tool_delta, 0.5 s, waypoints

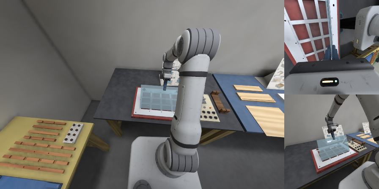R 173 538 495, -5 86 -50, -8 -50 -86, 3. Base. Camera 738, 0 78 63, 100 0 0

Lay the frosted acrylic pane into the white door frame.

R503500508500500500497 B500500500
